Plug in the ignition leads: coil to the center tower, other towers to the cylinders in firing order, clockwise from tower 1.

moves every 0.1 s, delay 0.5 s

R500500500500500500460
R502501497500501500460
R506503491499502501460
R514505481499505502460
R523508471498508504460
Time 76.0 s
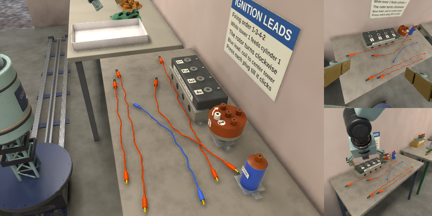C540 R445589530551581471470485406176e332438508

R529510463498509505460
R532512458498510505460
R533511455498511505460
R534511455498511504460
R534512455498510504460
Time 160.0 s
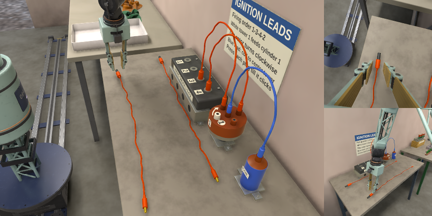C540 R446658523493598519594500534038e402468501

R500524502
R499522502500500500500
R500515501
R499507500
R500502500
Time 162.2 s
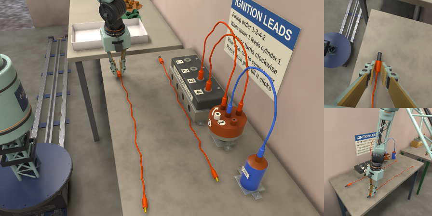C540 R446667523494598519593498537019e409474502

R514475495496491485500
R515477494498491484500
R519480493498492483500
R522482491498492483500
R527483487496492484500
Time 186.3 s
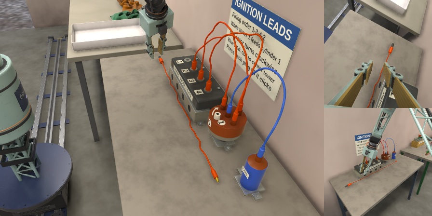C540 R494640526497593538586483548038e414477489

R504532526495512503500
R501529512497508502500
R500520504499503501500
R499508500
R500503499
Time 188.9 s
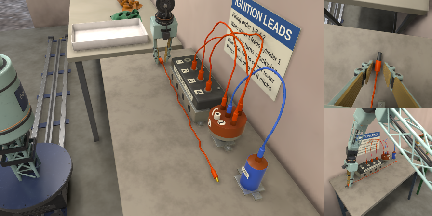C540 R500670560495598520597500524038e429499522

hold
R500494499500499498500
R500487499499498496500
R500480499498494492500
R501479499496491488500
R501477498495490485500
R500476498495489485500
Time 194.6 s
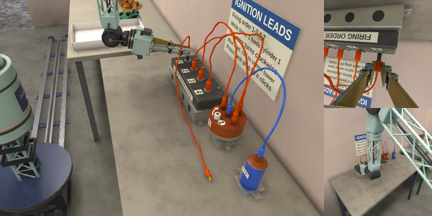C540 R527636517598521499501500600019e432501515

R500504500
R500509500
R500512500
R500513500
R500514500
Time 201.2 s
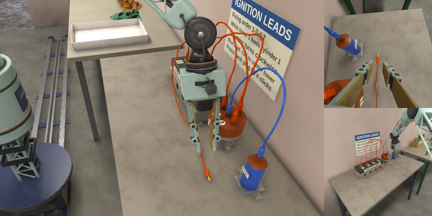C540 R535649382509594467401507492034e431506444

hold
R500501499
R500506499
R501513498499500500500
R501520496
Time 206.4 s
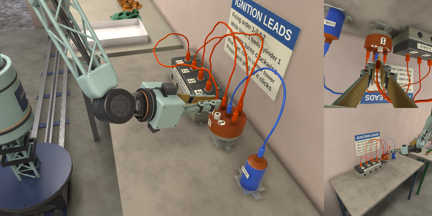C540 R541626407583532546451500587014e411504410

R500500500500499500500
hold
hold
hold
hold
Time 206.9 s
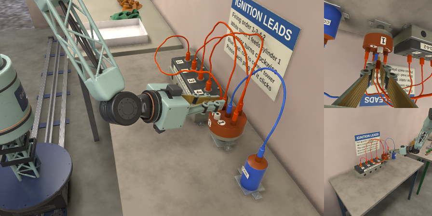C540 R544627409583531546452500587014e415507411

hold
hold
R500504500
R500507500
R500509499
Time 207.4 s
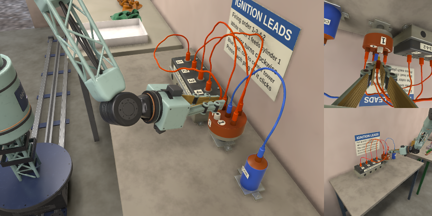C540 R544627409583531547451500587014e415507411

R500508500
R500507500
R500506500
R500504500
R500505500
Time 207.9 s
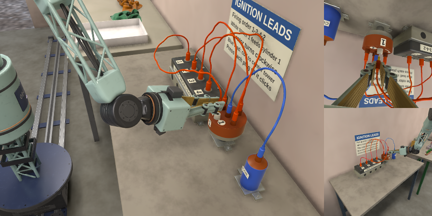C540 R544629409583531547451500587014e415508410

hold
hold
hold
hold
R500506500
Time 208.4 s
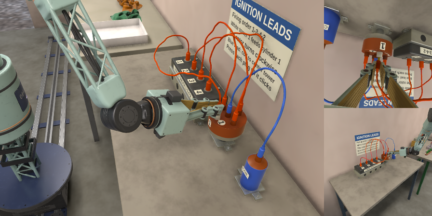C540 R544632408583531547451500587014e416510409

R500510500
R501513500
R500514500
R500518500
R500519500
R500519500
hold
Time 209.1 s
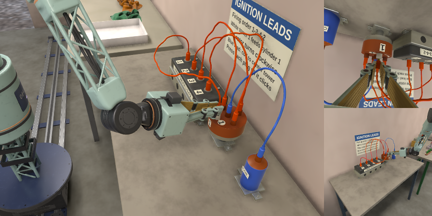C540 R543634408583531547451500587014e417512409

hold
hold
hold
hold
R501509500
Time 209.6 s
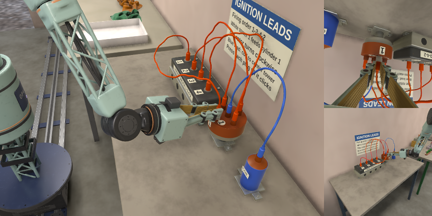C540 R543636408583528547450501587015e419515407

R501503500
R501499500
R501497500
hold
hold
R500499500500500499512
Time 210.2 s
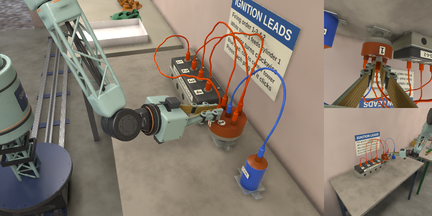C540 R543636408583528547451500587014e418515407

R500501500
hold
R499501498
R493497496
R487495493
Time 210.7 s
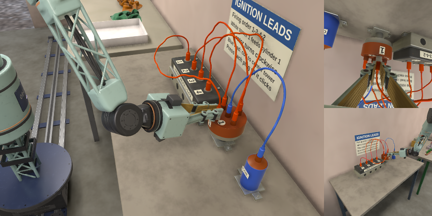C540 R544636408582532547451500587014e418513409

R477490487
R468485482500500500534
R461481478
R459482478
R461483478
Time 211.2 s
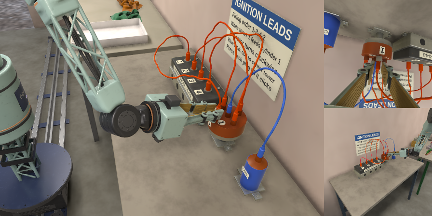C540 R542635407583531547451501587026e417512408

R464483479
R474487484
R483493491
R493497496
hold
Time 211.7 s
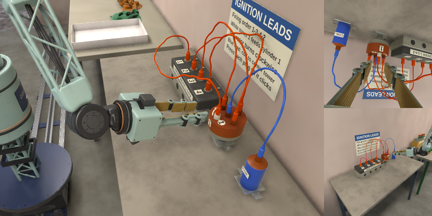C540 R523627397584531545452501588054e405503402

R500500500
hold
hold
hold
hold
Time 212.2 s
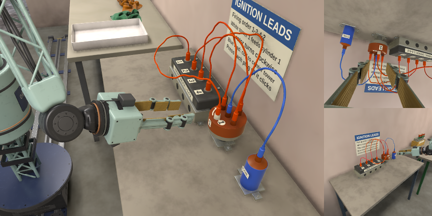C540 R513622391583531546451501587060e396498398

hold
hold
hold
hold
hold
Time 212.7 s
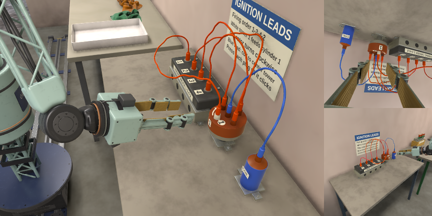C540 R513622391583531546451501587060e396498398

hold
hold
hold
hold
hold
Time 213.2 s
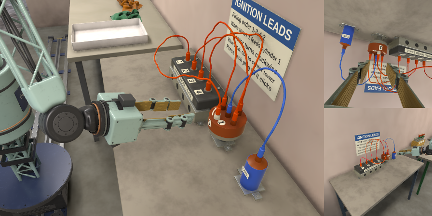C540 R513622391583531546451501587060e396498398

done
